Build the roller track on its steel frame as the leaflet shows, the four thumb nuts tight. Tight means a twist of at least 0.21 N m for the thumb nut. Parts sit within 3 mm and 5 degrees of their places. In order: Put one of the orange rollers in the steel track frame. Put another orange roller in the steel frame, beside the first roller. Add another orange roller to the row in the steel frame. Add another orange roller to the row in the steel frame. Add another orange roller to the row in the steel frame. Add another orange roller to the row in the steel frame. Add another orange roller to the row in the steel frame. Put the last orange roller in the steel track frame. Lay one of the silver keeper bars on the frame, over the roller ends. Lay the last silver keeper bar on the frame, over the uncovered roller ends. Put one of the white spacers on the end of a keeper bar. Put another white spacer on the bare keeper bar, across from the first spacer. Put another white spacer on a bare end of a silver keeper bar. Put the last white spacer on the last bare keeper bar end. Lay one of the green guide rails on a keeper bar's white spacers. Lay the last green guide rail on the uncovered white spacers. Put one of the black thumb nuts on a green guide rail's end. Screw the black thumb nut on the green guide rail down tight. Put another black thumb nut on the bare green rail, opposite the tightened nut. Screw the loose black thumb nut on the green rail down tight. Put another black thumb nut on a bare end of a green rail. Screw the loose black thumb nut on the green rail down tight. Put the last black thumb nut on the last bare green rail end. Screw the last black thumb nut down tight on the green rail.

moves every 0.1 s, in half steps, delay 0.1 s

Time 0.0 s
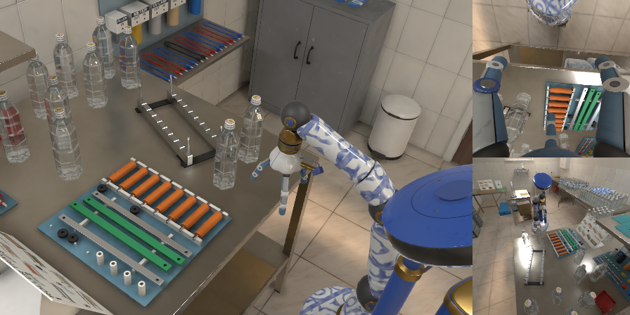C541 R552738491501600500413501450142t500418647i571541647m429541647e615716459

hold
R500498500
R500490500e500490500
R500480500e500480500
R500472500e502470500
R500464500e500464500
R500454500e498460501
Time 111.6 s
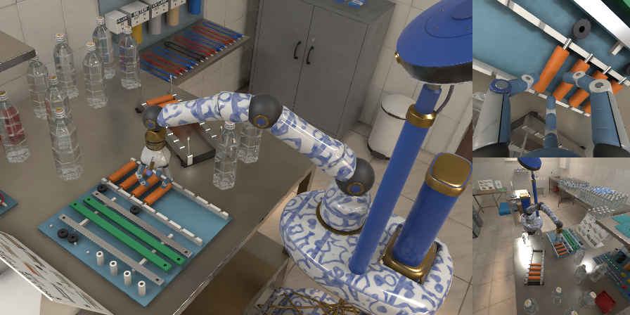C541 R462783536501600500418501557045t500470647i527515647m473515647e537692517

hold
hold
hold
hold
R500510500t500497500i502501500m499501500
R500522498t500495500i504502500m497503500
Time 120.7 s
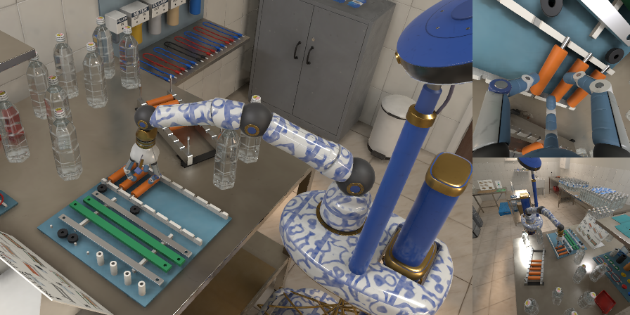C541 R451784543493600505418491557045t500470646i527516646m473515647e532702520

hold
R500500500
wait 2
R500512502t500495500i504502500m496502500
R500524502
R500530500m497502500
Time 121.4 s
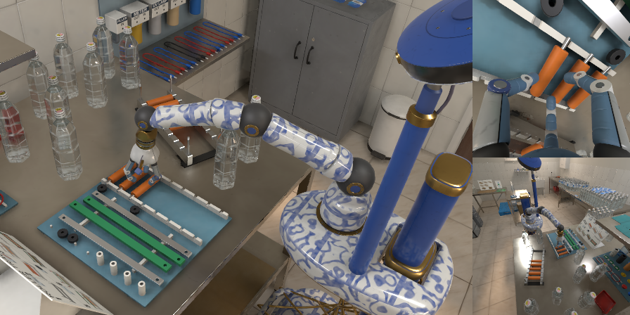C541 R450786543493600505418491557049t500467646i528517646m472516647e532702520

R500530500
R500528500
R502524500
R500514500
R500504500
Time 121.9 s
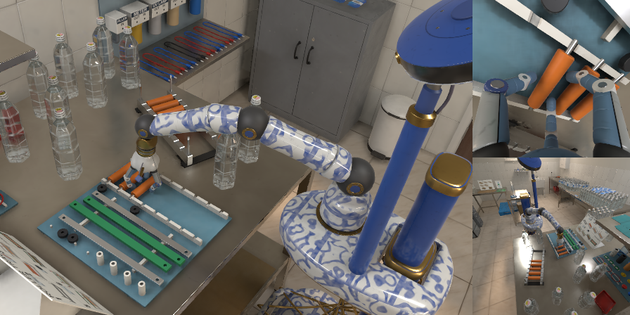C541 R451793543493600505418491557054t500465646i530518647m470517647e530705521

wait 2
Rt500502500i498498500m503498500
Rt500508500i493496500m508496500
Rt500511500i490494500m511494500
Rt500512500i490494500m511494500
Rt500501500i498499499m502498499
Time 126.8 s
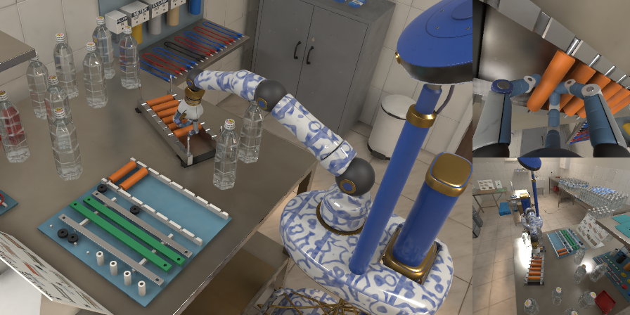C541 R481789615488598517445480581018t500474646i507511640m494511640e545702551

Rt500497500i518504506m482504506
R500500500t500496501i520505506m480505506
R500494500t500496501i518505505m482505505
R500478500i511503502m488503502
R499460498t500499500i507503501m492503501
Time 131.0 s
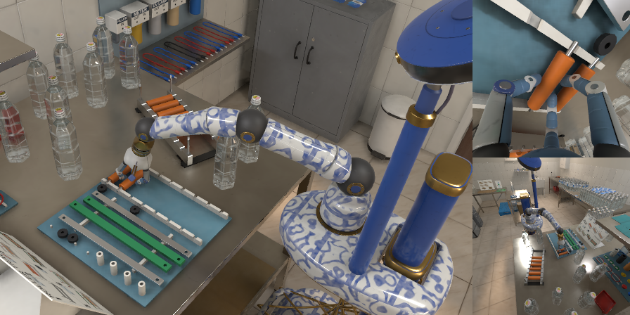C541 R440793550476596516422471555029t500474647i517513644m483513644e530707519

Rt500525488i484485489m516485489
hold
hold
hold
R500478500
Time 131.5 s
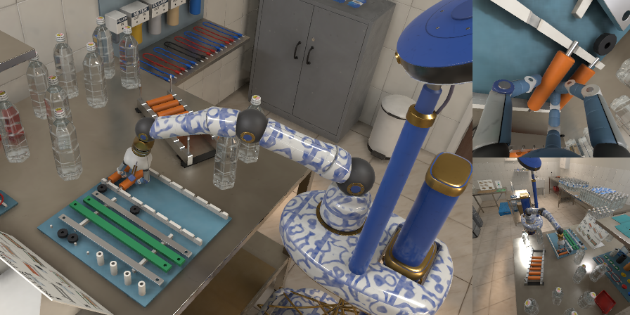C541 R440793550476596516422471555019t500475646i506512641m494512641e530707519

R503454503
R516426518499504498500
R533410539497508497500
R552412565497512497500
R570428582495514495500
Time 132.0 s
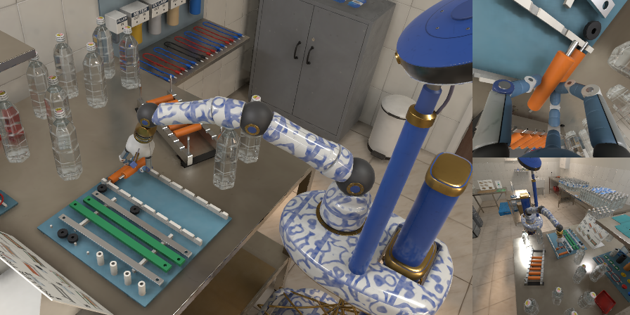C541 R443779554477596516423472557019t500475646i506512641m494512641e533699521

R579446594494518492500
R582462601494518492500
R583476604494518492500
R586486607494520492500
R587502605494520492500
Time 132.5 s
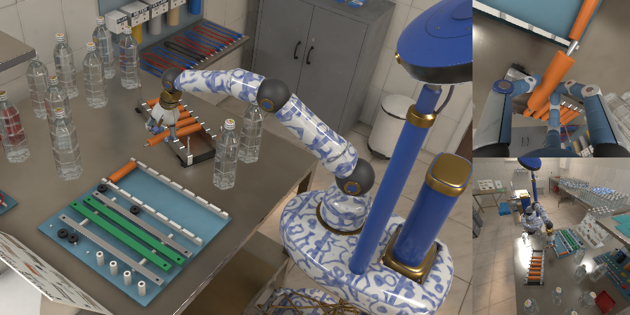C541 R466766581485598514432479571019t500475646i506512641m494512641e546686534

R584518602496518493500
R573542593496516493500
R563560578497512495500
R538560547499508498500
R517548521500504498500
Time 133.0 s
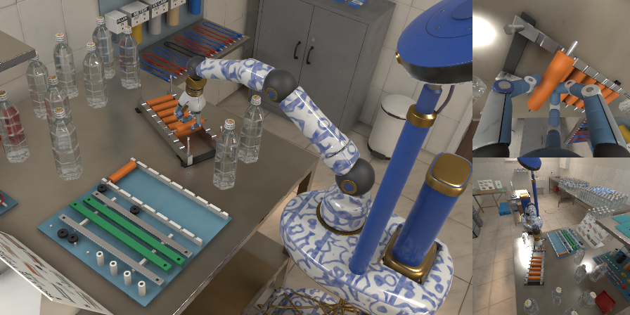C541 R485774603491599511442486580019t500475646i506512641m494512641e549688544

R505526505500502498500
hold
hold
hold
hold
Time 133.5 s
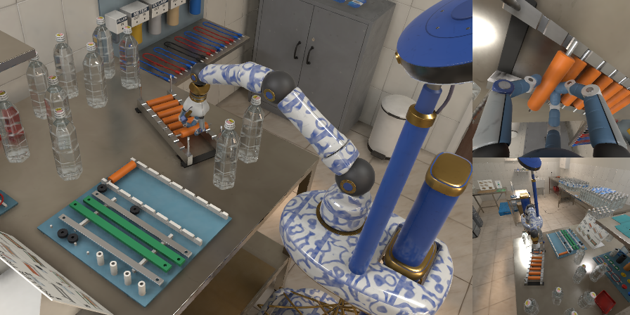C541 R487781606493599511443487581019t500475646i506512641m494512641e548691547

R498510500
R499522498500502500500
R499526498
R500524498
R500520498
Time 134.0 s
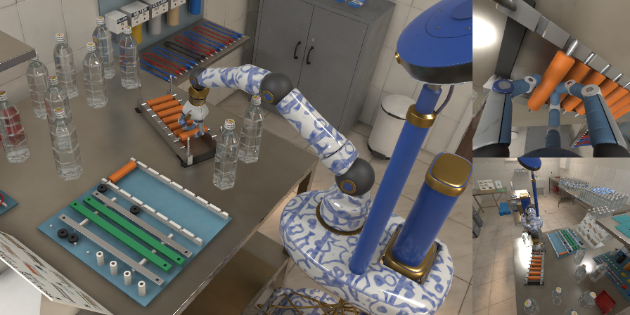C541 R487785606493599511444487582019t500475646i506512641m494512641e548693547

R500518500
hold
hold
hold
hold
R500502500t500524489i488487491m512487491
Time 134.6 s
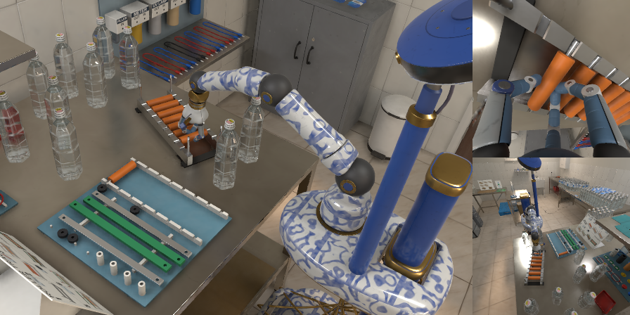C541 R487788606493599511444487582019t500475646i506512641m494512641e547694547

Rt500518492i494490495m505490495
Rt500505498i508498502m492498502
Rt500496500i518503505m482504505
R500498500t500495501i520504506m480504506
R500494500t500495501i520503505m481503505
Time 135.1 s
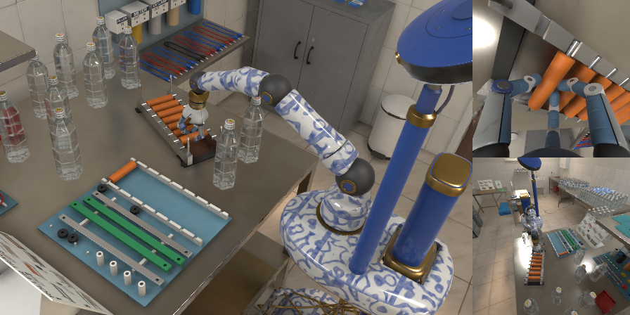C541 R487788606493599511444487582031t500472646i516514644m484514644e547694547

R500478500i512502502
R499460498t500499500i502500500m496501500
R482448483501496502500i497500499m501500499
R460444463503492505500t500501500m503499499
R434450442506490508500
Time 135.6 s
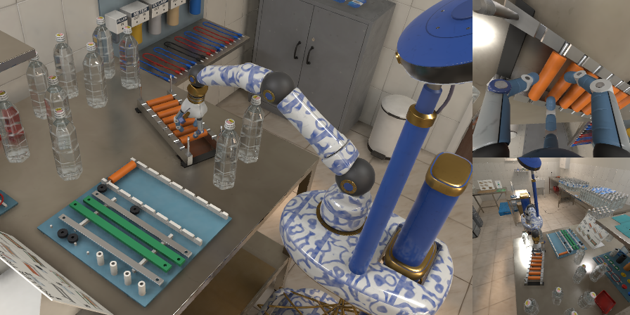C541 R482778602490599512442484580047t500469647i527516647m472516647e548690544

R416466425508486510500
R408478417509482513500
R404488416511482513500
R406496416511482513500
R406504416511480513500
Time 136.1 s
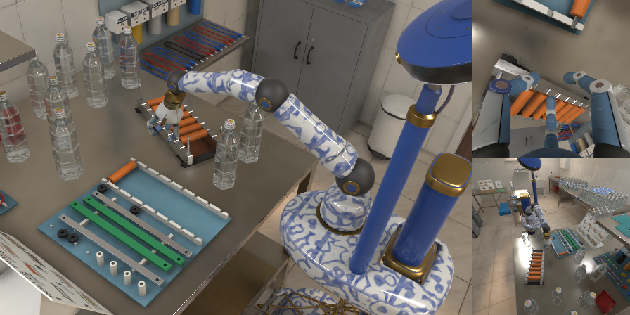C541 R460772584480596518434473570045t500470647i527516646m473515647e543690534

R406510416513480514500
R408518417513482514500
R412530422512484511500
R422540433510488509500
R445542455506492508500
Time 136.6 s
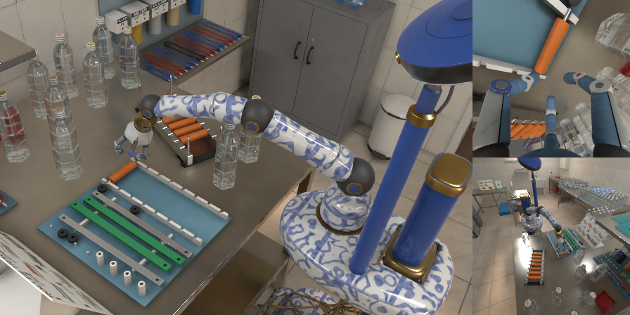C541 R433779561466591525427458554045t500470647i527516646m473515647e531705522

R471538476503496505500
R490524491501498502500
hold
hold
hold
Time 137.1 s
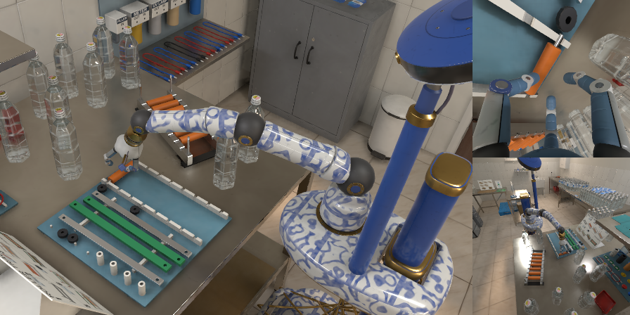C541 R429784557464590525426456552045t500470647i527516646m473515647e529710520

hold
hold
R501512504t500495500i504502500m497502500
R503524505
R503530505m497502500
R502530500
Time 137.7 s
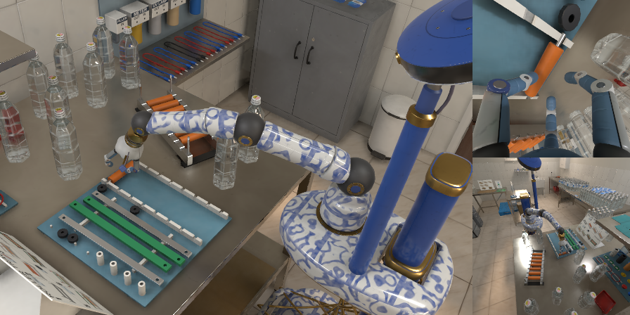C541 R429786558464590525426456552051t500466647i529517647m471516647e528711520

R500528500
R500524500
R500514500
hold
hold
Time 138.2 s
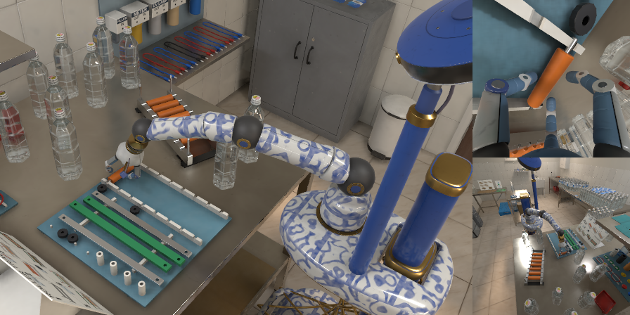C541 R430793558464590525426456552053t500466646i530518647m470517647e528713520

Rt500502500i498498500m503499500
Rt500507500i493496500m507496500
Rt500511500i490494500m510494500
Rt500511500i490494500m510494500
Rt500500499i498499499m502499499
Rt500508496i489493494m511493494
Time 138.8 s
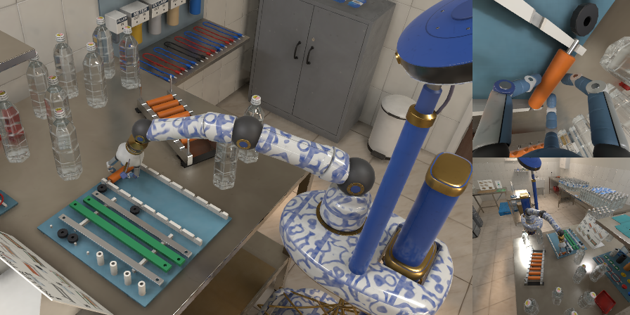C541 R430793558464590525426456552036t500473647i522514647m478514647e528714520

Rt500517491i479487487m521487487
Rt500522489i476485484m525485484
Ri482487488m518486488
Rt500524489i487486491m513486491
hold
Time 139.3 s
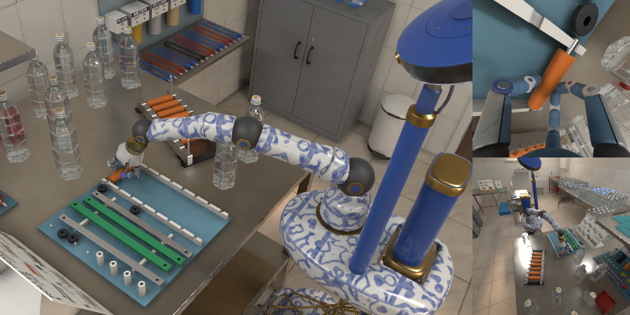C541 R430793558464590525426456552019t500474645i507512640m494512640e527714520

Rm511486491
hold
R502496500
R502480500
R503458503
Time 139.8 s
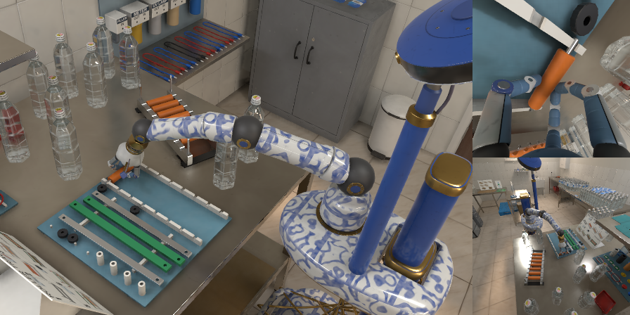C541 R430792558464590525426456552018t500475645i506512641m494512641e528713520

R516430510499504498500
R532412520495506497500
R557408535491508494500
R576416548490512491500e542420515
R590428558490514489500
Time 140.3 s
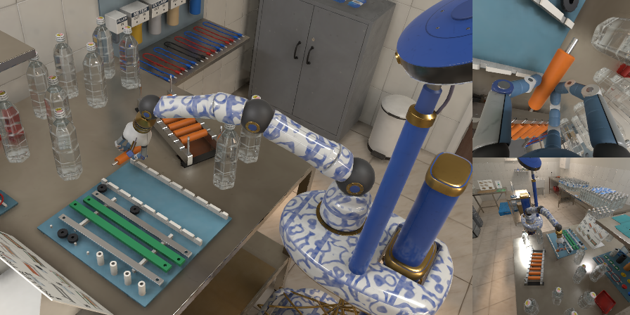C541 R441771565469592523429461558018t500475645i506512641m494512641e535696523

R598440562490514489500
R603454567488516489500t500523490i489485490m511485490
R604466570489518487500
R606482568489516487500
R606496568489516487500
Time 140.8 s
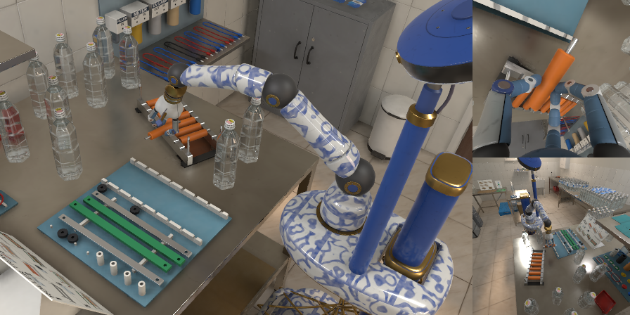C541 R468760582480596518435473571018t500474646i506512641m494512641e549680530

R606516568491516487500
R597538564491514487500
R579564553492514490500
R558580540494512490500
R532574520
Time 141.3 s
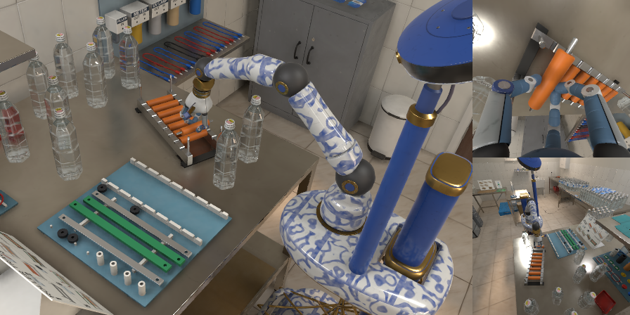C541 R490770596490599512442484580018t500474646i506512641m494512641e554678536

R513552507499504498500
R504526501
hold
R500500500
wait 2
R500512498500502498500
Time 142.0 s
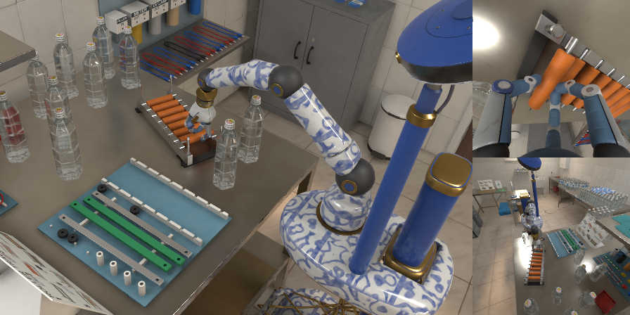C541 R493780597492599511444486582018t500474646i506512641m494512641e552682540

R500524498
R500528500500502500500m511484489
R502526500
R502524500
R500520500
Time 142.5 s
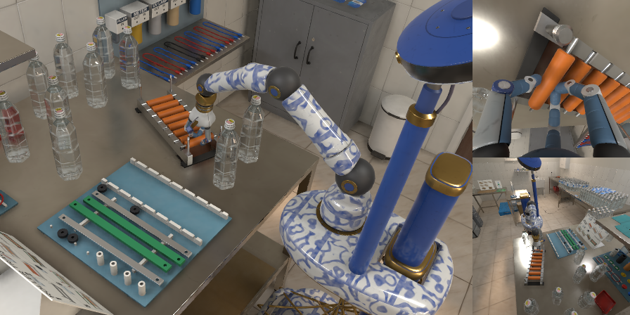C541 R493785597493599511445487582018t500474646i506512641m494512641e550684541

hold
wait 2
R500502500t500518493i492488493m509488492
Rt500506498i497496498m503496498
Rt500499500i501500500m499500500
Rt500499500i501501500m499501500
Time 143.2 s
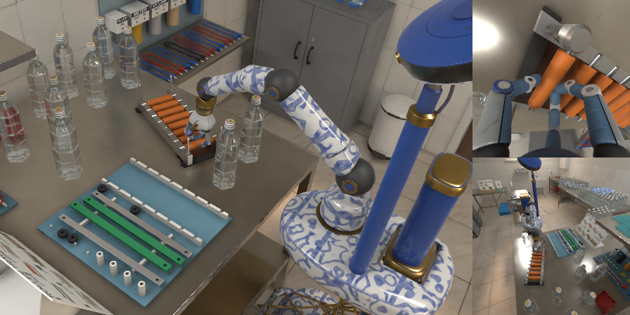C541 R493788597493599511445486582020t500473646i507512641m494512641e550685541

Rt500498500i502501500m498501500
R500496500t500498500i502501500m498501500
R500478500t500496500i504502501m496502501
R499456496500502500500
R494428484498510501500t500499500i510502503m489502503
R488412466496520501500t500501500i512501504m487501504
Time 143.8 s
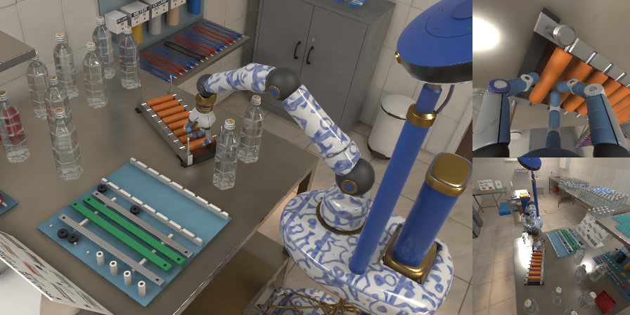C541 R493782596493599511446487583029t500468646i511514642m489515642e552682539

R474418433494528500500i512501504m488501504
R463438404494532500500m492500502
R454462387494538500500i505500501
R453482383492542498500i503500501m497500501
R451496382492544500500
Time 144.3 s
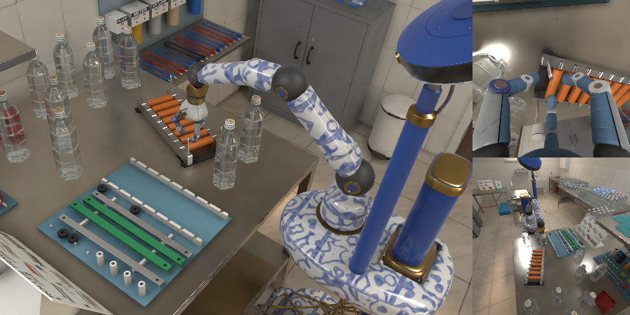C541 R484765574494599509473490596043t500469646i525515646m475515646e551676524

R452506380492546500500
R452514380492548500500
R451520382492548498500
R453524383492548498500
R455528383494546500500
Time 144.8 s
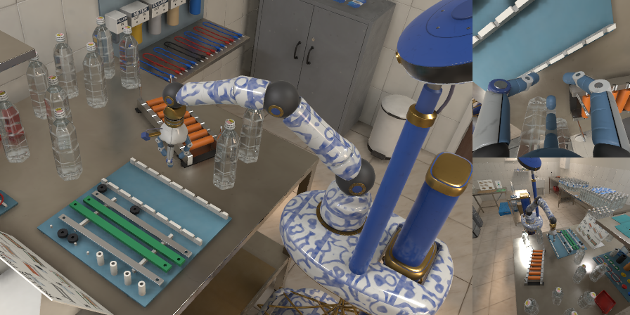C541 R472768546498600504512496599045t500469646i526515647m474515647e545680512

R455532383494542500500
R454536387494538499500
R455542392496534499500
R459546401496530499500
R471540427498520500500
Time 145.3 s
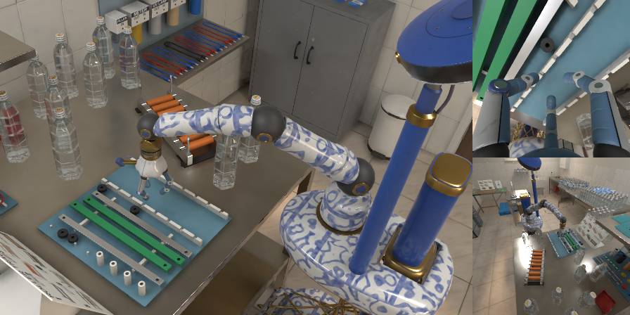C541 R458778513500600501550499586045t500469646i526515647m474515647e535695497

R482532456498512501500
R493518480
hold
hold
hold
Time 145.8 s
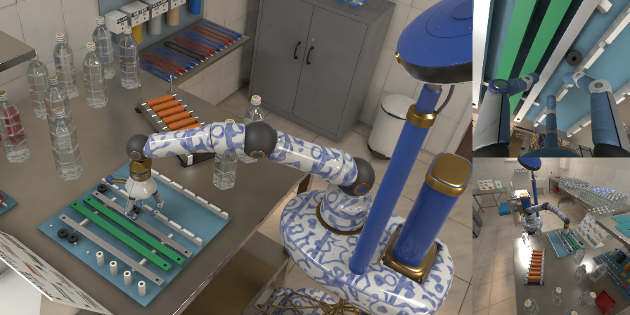C541 R455784504500600500557500582045t500469646i526515647m474515647e533699495

hold
R501512502i499499500m502499500
R501526504t500505498i492495497m508496497
R499530504500500498500t500502500i498499500m502499500
R500526502t500504499i495497498m505497498
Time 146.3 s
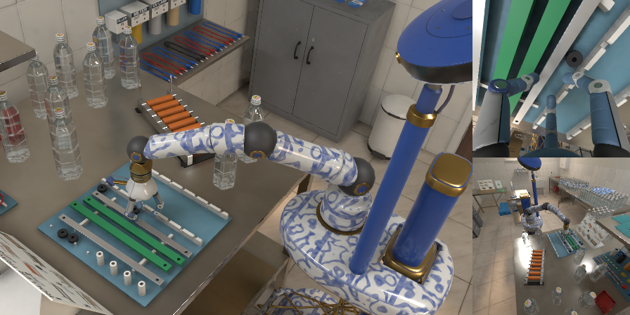C541 R455786505500600500557500582040t500471646i524514646m476514646e532700495

R500522502502502500500t500509498i489494496m511493496
R501518502t500499501i502501501m498501501
R503510503
R505504505
R505506505t500494502
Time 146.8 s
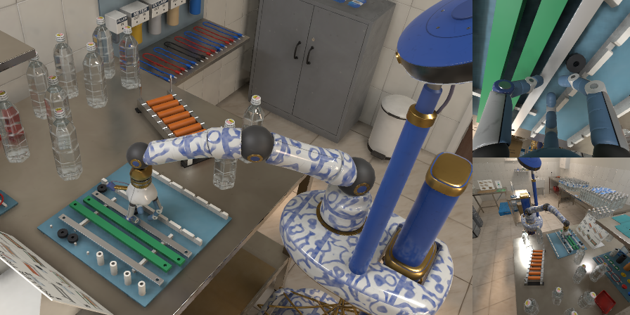C541 R455791506501600500558499582031t500476645i521512646m479512646e531702495

R505506505t500495502
R503506505t500495502
Rt500496502
hold
hold
Rt500497502
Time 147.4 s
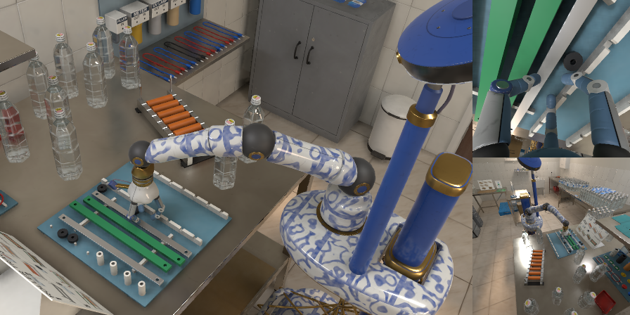C541 R456791507500600500558500582039t500472647i524514646m476514647e532701495

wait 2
Rt500496502
hold
R500504500
R500498500
R499496496
R494496490
R494498492t500502499
R497502495t500503498
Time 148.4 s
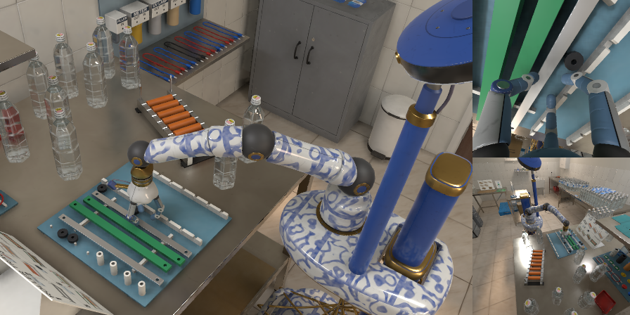C541 R455790506501600500558499582041t500469648i524514646m476514647e532701495

R499504498
R500504500
R501504502
hold
R500502500
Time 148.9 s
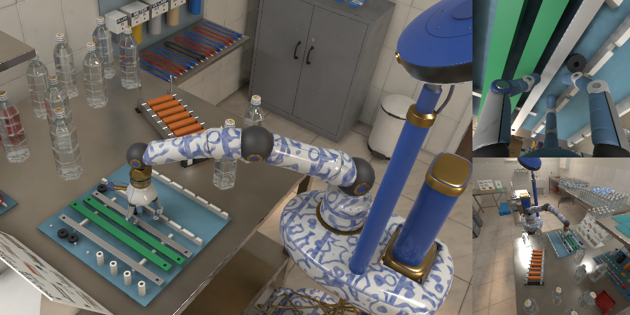C541 R455791505501600501558499582039t500472646i524514646m476514647e531702495

R500500500
R501500502
R503500505
R503500505
R503500505t500501500
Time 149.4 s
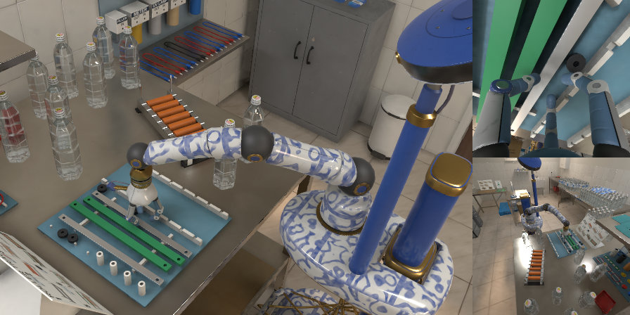C541 R455792506501600500558499582039t500471646i524514646m476514647e531702495

R503502505e503500495
R503502503
hold
R501502502t500501500
hold
hold
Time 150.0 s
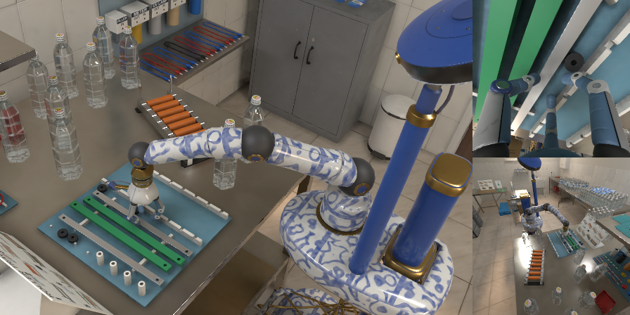C541 R456792506501600500558499582039t500471647i524514646m476514647e532702494

R500502500t500502500
R499504498
hold
R500506500
R501506502
Rt500500501
R503506505t500499501
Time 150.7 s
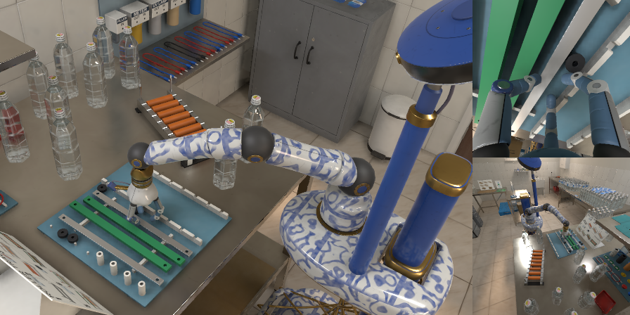C541 R455792506500600500558500582038t500473646i524514646m476514647e531702494

hold
hold
hold
R500508500
R499510498
R500512498
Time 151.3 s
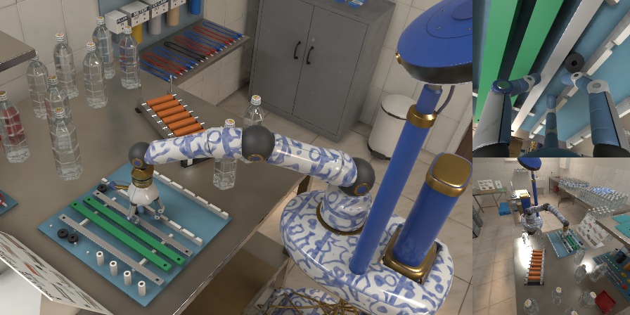C541 R455792506500600500558500582038t500473647i524514646m476514647e531702495

R500512500
R501512502t500498501
Rt500498501
hold
Rt500500499
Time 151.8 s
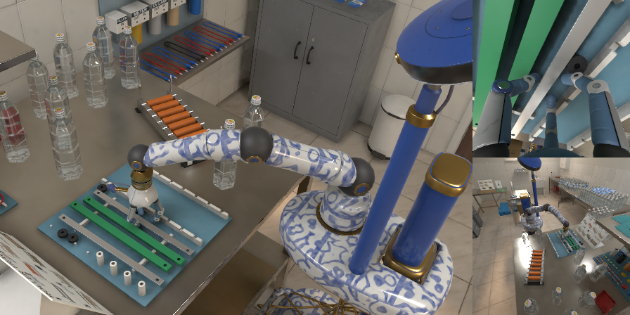C541 R455794506501600500558499582039t500472647i523514646m476514647e531703494

hold
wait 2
Rt500502500i498499500m502499500
R499500498t500508500i493496500m507496500
Rt500511500i491495500m509495500
R499498498t500503498i495497497m505497497
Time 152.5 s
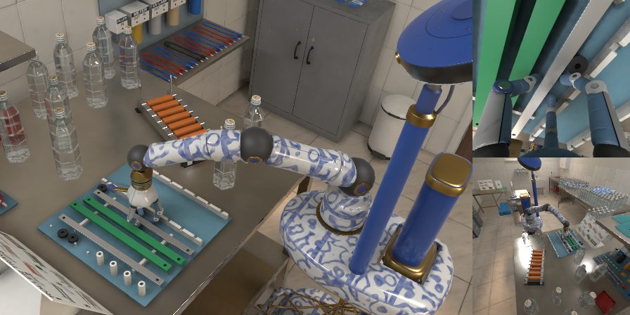C541 R455794506501600500558499582031t500476647i520512647m480511647e531703494

Rt500508495i488493492m513492492
R499500498t500517490i480487485m521487485
Rt500520489i482488487m519487487
R500498500t500523489i487487492m513487492
Rt500522490i486488491m513488491
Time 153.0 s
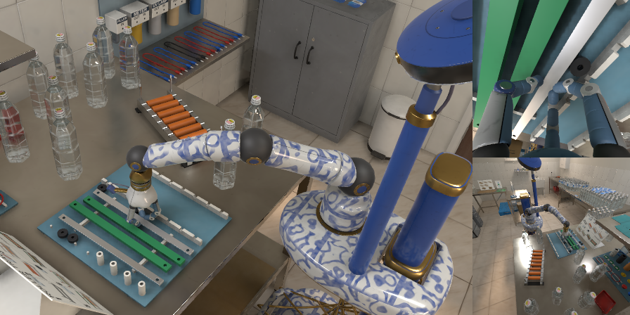C541 R455794505501600501558499582012t500478645i507508640m494508640e531704494

hold
Ri486488489m513488489
hold
hold
R500478500
R502452500
